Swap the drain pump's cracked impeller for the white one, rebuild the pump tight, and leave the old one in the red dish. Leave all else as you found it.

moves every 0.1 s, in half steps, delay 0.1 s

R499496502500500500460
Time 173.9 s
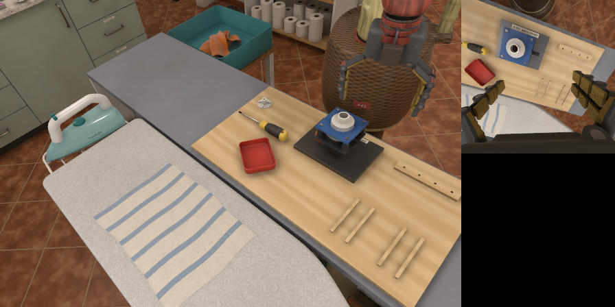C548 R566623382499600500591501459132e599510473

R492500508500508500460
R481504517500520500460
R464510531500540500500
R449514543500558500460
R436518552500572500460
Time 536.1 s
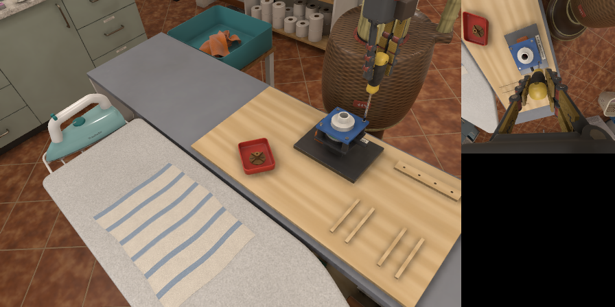C548 R569613403502600497588500548031e606506495

R496502509502628501500
R496502509502628501500
R498502509503628503500
R500502508503628503500
R500502508503628503500
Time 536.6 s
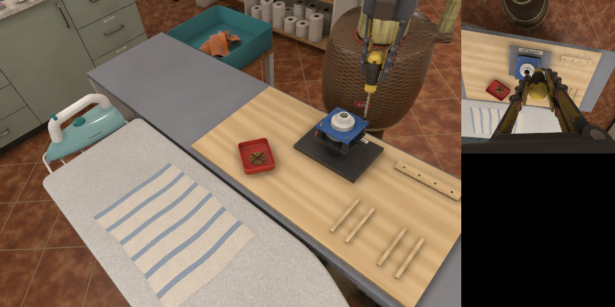C548 R569613404499600497583499444031e607506496

R500502508503628503500
R502502508502628501500
R502502508502628501500
R504502507502626501500
R503502505504626501500
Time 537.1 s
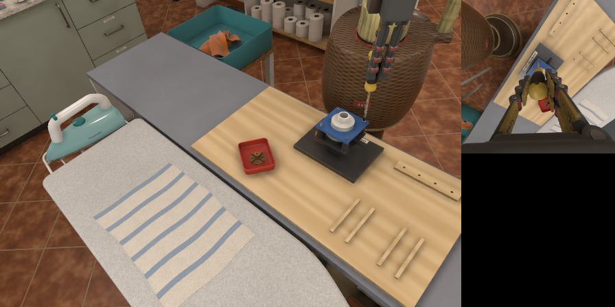C548 R570613404497600500477499403031e607506496

R503502503504628501500
R502502501504628501500
R502502501502628501500
R502502501502628501500
R500500502502602501500
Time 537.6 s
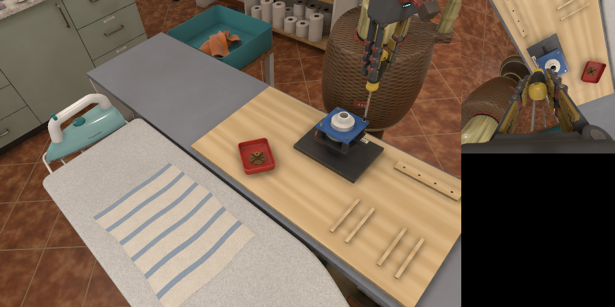C548 R571614404499600503406500465031e606506493

R499494502502556501500
R499492504502492500500
R498492507500430500500
R498494509500390500500
R498496507500376500500
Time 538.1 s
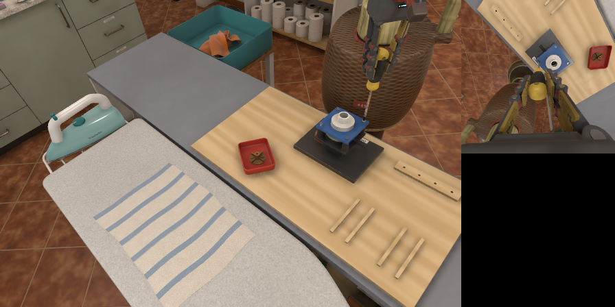C548 R571613404499600504402500479031e606506493

R495496505500374500500
R495496505500376498500
R493496506500376498500
R493498506500374498500
R495498503500374498500
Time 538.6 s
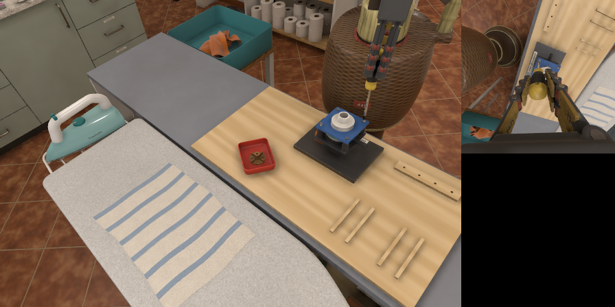C548 R570613405497600502472501404031e607506495

R496496501500374498500
R496496499500374500500
R496496499500374498500
R496496499500374498500
R496496499500374498500
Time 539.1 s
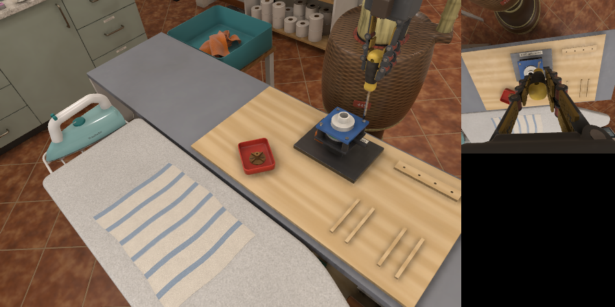C548 R569613404497600499565501424031e607506496

R498496499498374500500
R500498498498374500500
R502498500498374500500
R502498500500374498500
R502498500500374498500
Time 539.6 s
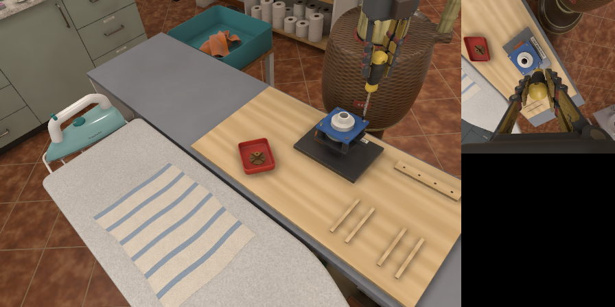C548 R569613403500600497595501533031e606506496

R502498500500374498500
R504496501500374500500
R505496503498374500500
R503500503498400500500
R501504504500446498500
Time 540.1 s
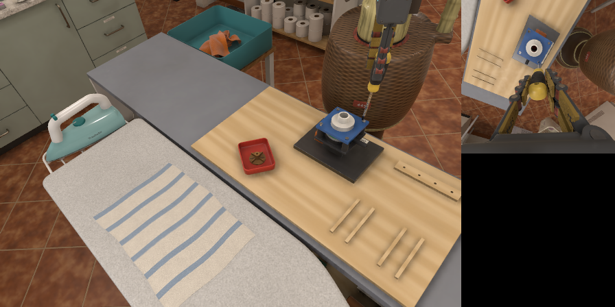C548 R570613402502600500516500599031e605506493

R499508502
hold
hold
hold
R498500507
R496492507500502498500
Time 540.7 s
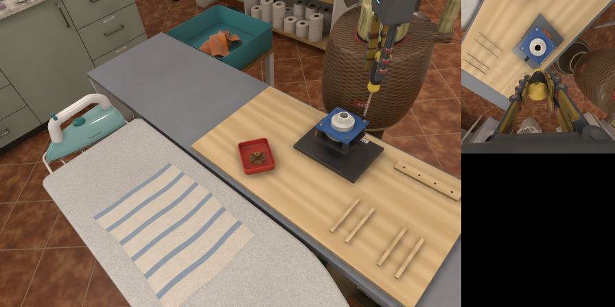C548 R570613402503600501501499600031e605506492

R498490507
R503492503
hold
R502502501
R499506502
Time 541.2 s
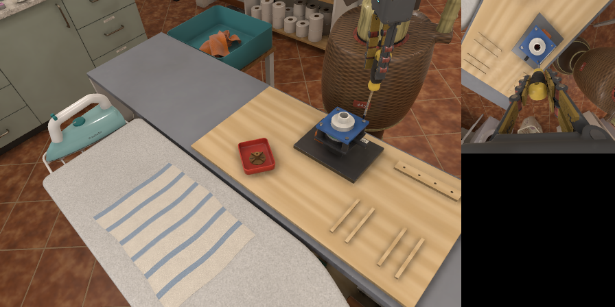C548 R570612403504600501502499600031e605506493

R499510502
hold
R499508502498498500500
hold
hold
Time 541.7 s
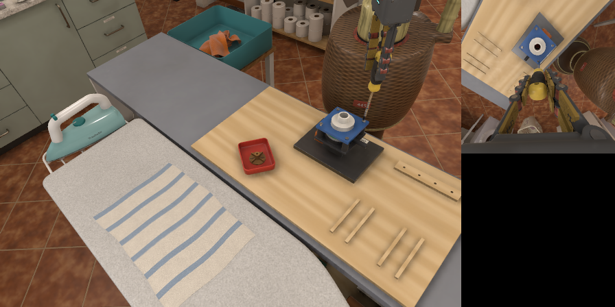C548 R570613402504600501502499600031e605506492

R497500505
R498492507
R499490506
R501490504500500500500
R500496502
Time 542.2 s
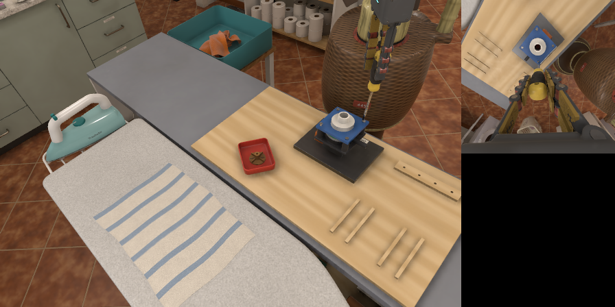C548 R570613403504600500501500600031e605506493

R498502500
R499508502
R499508502500508500500
R497506505500548500500
R495502505500594500500
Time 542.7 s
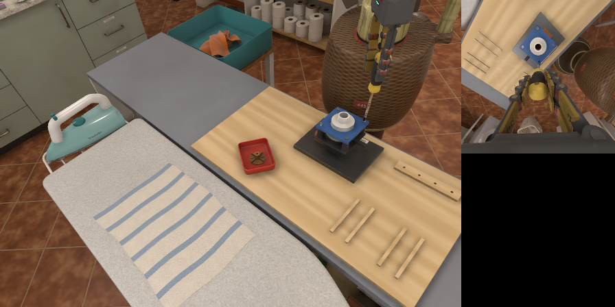C548 R570613402504600500502500600031e605506493

R493502506500620502500
R493502506502626501500
R495502505502628501500
R495502505502628501500
R496502507500628502500
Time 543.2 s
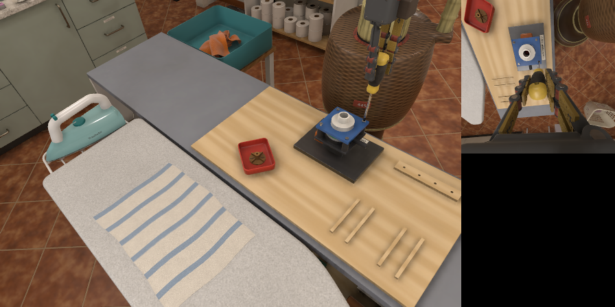C548 R569614403502600497583500556031e606506495

R496502509500620502500
R496502507500580502500
hold
hold
hold
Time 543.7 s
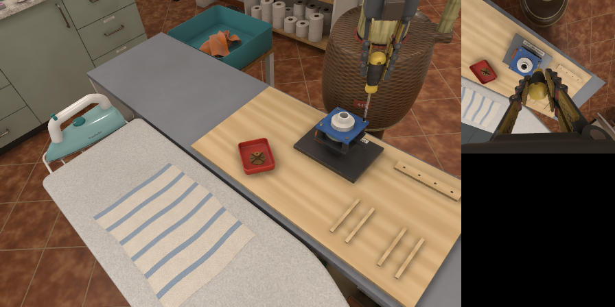C548 R569614403500600496598499482031e606506496

hold
R499502506501550504500
R502502510501598504500
R502502510503626503500
R500502510502626501500
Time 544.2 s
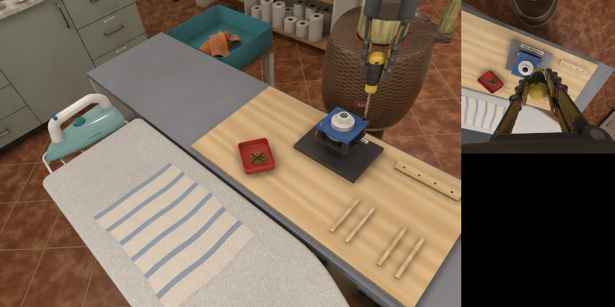C548 R569614404498600496588500452031e607505497

R500502508502628501500
R502502508502628501500
R502502508504628501500
R504502507504628501500
R503502505504628501500
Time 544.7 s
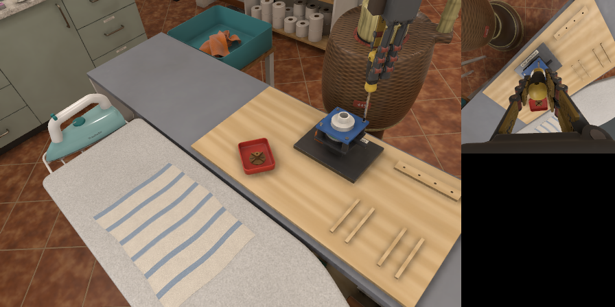C548 R570614404496600499498499400031e607506496

R503502505504628501500
R503502503502628501500
R503502503502628500500
R502502501502628500500
R502502501502620500500
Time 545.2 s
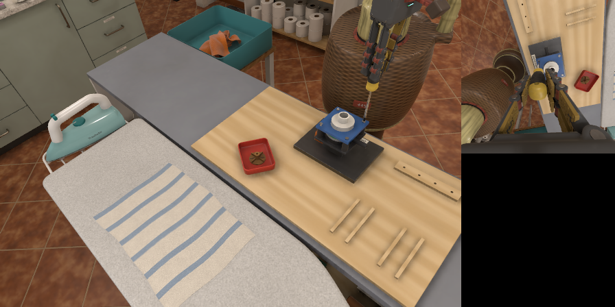C548 R571614404497600503410499456031e606506494

R500496502502580500500
R499492504502526500500
R499492506502458500500
R498492507502408500500
R498496507500380500500
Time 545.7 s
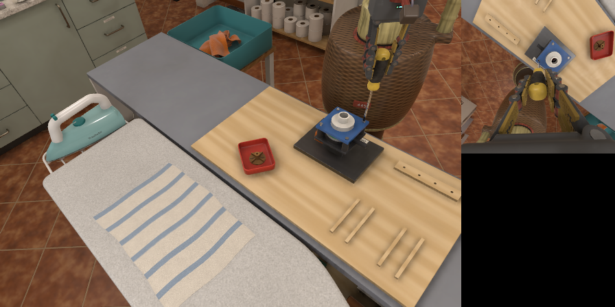C548 R571613404500600505400500500031e606506493

R496496507500376498500
R495496505500376498500
R495496505500376498500
R495498503500374498500
R495498503500374500500
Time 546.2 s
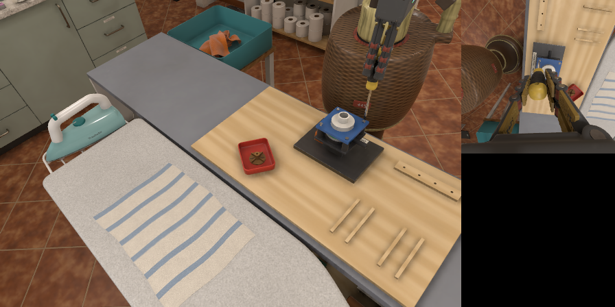C548 R571613405496600503442500419031e607506495

R494498501500374500500
R494498501500374500500
R494498501500374498500
R496498499500374498500
R498498499500374500500
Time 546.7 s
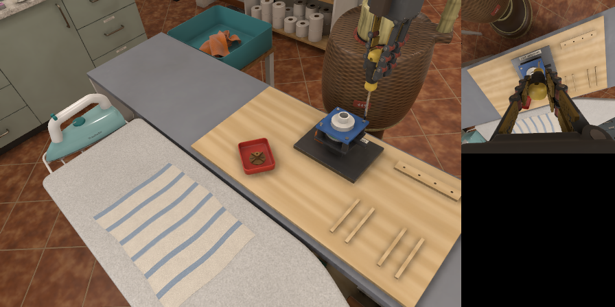C548 R570613404496600498545501411031e607505497

R498498499500374500500
R498498500500374500500
R498496500500374500500
R500496500500374500500
R501496498500374498500
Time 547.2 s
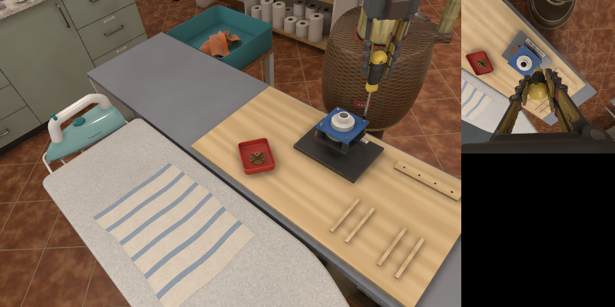C548 R569613403500600496600500499031e606506496

R504498499498374499500
R504498501498374499500
R505496503498374500500
R502498501500382500500
R500502502500422500500
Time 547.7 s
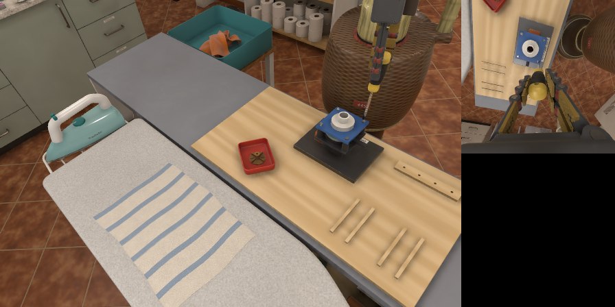C548 R570613403504600499547500588031e605506494

R499506502500466498500
R499508504
hold
hold
hold
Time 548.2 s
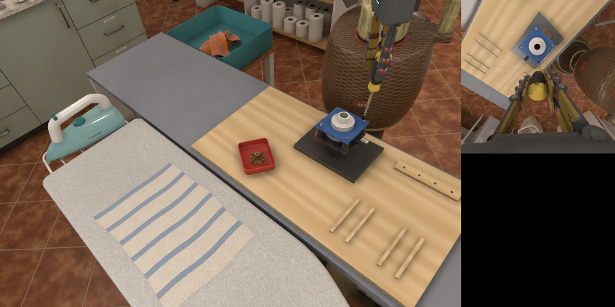C548 R570613403504600501503499600031e605506492

R497500505
R496492507499502496500
R497490505
R500490502
R504496501
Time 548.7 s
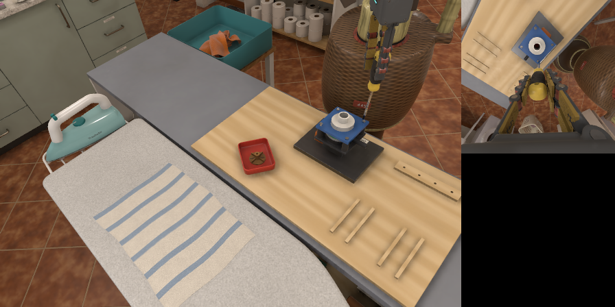C548 R570613403506600501503499600031e605506493

R503502503
R501506504
R499508502
R499506502
hold
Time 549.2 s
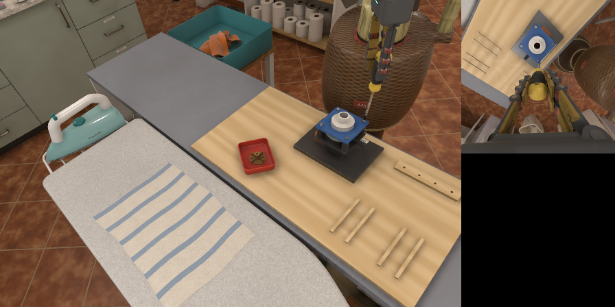C548 R570613403506600501503499600031e605506492

hold
R499498504
R499492506
R499490506
R499490502
R498496500
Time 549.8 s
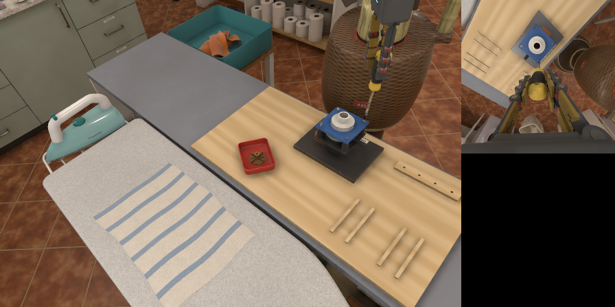C548 R570612403506600501503499600031e605506493

R498502500
R499508502
R499508504500506500500
R497506505500548500500
R497508505500594502500
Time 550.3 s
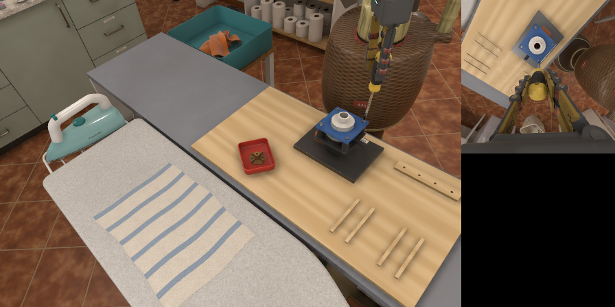C548 R570613402506600500507499600031e605506492

R495508505500620502500
R495508505500626502500
R493508506500626500500
R495508505500628500500
R496508507500628502500
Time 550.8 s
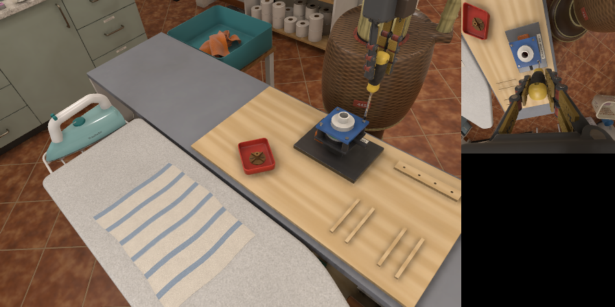C548 R569613403503600496589499546031e606506495

R498508509500620502500
R498508509500578502500
R499508506500534502500
hold
hold
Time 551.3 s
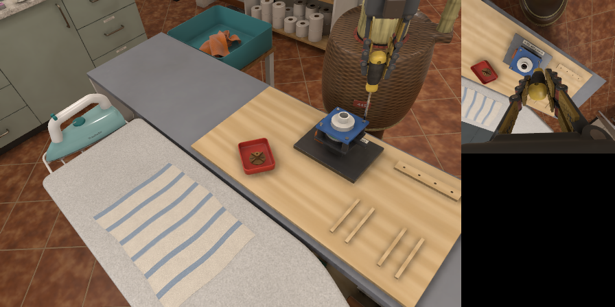C548 R569613403499600495598500480031e607505497

R499498506499500502500
R500492508499492502500
R499490504498452500500
R498490500498406499500
R499494496500380498500
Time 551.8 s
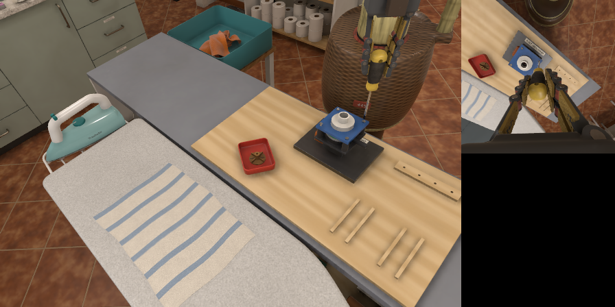C548 R569612404500600494600500500031e607505498

R500496498500376500500
R502498500500376500500
R502496500498374499500
R505496503500374498500
R503496503498382499500
